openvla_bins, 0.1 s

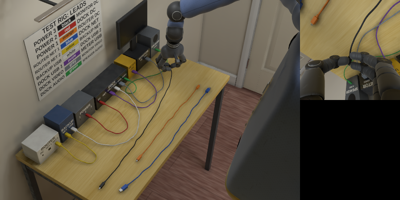R 100 -163 2024, -4 54 84, -97 17 -15, 2, tips 0 -14 158, 15 9 160, -15 12 162. Base. Camera 1370, 0 -72 -69

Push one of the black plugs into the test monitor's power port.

120 125 132 128 118 117 0 128 128 128 128 128 128 128 128 128 128 128 128
